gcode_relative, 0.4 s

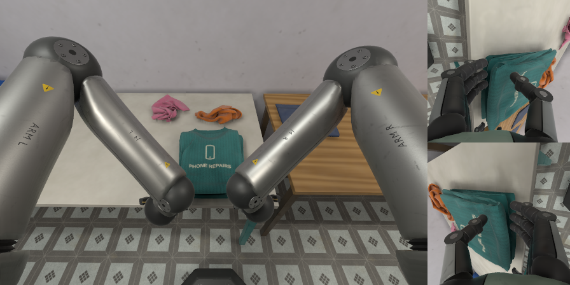R 430 -101 78, 58 -1 -82, -82 3 -58, 41, tips 0 -30 145, 23 29 147, 0 28 147, -23 28 146. L 425 122 82, 58 3 -81, 81 6 58, 41, tips 0 30 145, 23 -28 147, 0 -29 147, -23 -28 146. Base. Head 0 48. Camera 134 0 664, 67 0 -75, 0 -100 0

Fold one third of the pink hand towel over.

T1 G91 G1 X-17.4 Y-8.5 Z27.8 A1.2 B5.6 C-3.4 S43.3
T1 M100 (thumb) 0.0 -1.1 0.1
T1 M100 (index) 0.0 1.3 0.1
T1 M100 (middle) 0.0 1.1 0.1
T1 M100 (ring) 0.0 1.3 0.1
T2 G91 G1 X-13.8 Y19.9 Z33.7 A-1.2 B5.8 C2.5 S42.5
T2 M100 (ring) 0.0 -1.9 -0.3
